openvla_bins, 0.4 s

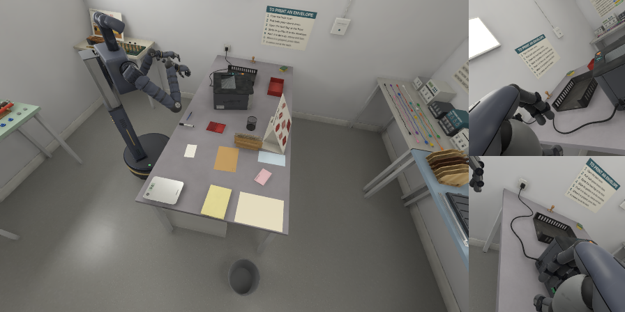R -430 -697 1685, 2 38 93, 61 -74 29, 17, tips 15 31 124, 21 62 126, 4 63 125, -13 63 122, -28 65 109. L -535 -874 1817, 47 36 81, -78 61 17, 36, tips 15 -22 124, 24 -73 126, 6 -73 125, -10 -40 66, -21 -40 60. Base. Camera 1189, 6 -62 -78

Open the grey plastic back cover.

128 128 128 128 128 128 45 128 128 128 128 128 128 128 128 128 128 128 128 128 128 128 129 128 128 128 128 128 95 128 128 128 128 128 128 128 128 128 128 128 128 128 128 128 217 119 84
